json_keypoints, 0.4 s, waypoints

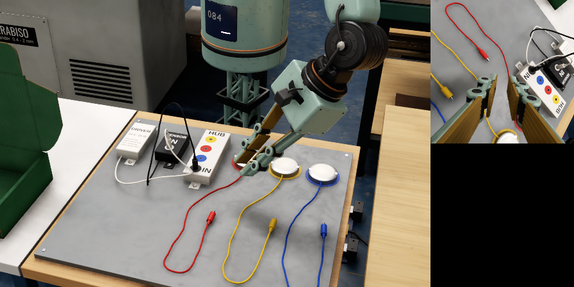R 685 487 116, 23 -49 -84, -50 -80 33, 22. Base. Camera 1480 1013 853, -64 -49 -59, -61 80 -1
{"arm": {"points": [657.0, 546.4, 216.6, 694.9, 503.8, 109.0, 674.3, 470.6, 122.9]}, "base": [0.0, 0.0, 0.000]}

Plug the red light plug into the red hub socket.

{"arm": {"points": [741.7, 542.9, 228.5, 743.7, 528.4, 107.6, 738.5, 488.9, 119.4]}}
